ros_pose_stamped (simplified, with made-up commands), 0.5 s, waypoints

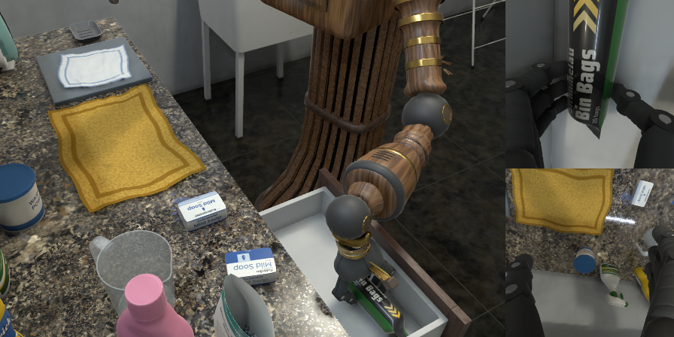R 666 30 1301, 0 0 -100, 0 100 0, 126, tips 0 -75 145, 23 74 147, 0 74 147, -23 74 147. L 480 530 762, -22 14 -97, 96 -15 -24, 43, tips 0 31 144, 23 -30 146, 0 -30 146, -23 -29 146. Camera 1036 821 1625, -49 -55 -67, -74 67 0
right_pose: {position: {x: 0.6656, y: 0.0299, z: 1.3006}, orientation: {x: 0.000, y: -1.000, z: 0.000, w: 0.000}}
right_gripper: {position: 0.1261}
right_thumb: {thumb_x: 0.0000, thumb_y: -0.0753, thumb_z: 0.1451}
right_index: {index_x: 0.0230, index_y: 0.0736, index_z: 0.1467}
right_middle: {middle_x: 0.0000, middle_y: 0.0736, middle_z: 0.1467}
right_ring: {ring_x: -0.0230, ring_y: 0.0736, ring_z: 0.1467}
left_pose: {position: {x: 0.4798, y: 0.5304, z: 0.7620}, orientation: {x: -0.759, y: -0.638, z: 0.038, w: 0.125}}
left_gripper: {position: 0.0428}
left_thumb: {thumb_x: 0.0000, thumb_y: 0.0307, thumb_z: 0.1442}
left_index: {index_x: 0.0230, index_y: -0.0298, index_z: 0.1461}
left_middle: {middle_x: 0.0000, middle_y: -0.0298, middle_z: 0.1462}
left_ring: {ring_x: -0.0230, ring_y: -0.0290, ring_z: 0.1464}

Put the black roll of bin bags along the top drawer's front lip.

right_pose: {position: {x: 0.6657, y: 0.0300, z: 1.3004}, orientation: {x: 0.000, y: -1.000, z: 0.000, w: 0.000}}
left_pose: {position: {x: 0.4803, y: 0.5303, z: 0.7692}, orientation: {x: -0.756, y: -0.641, z: 0.040, w: 0.126}}
left_gripper: {position: 0.0293}
left_thumb: {thumb_x: 0.0000, thumb_y: 0.0292, thumb_z: 0.1443}
left_index: {index_x: 0.0230, index_y: -0.0295, index_z: 0.1461}
left_middle: {middle_x: 0.0000, middle_y: -0.0293, middle_z: 0.1462}
left_ring: {ring_x: -0.0230, ring_y: -0.0284, ring_z: 0.1464}
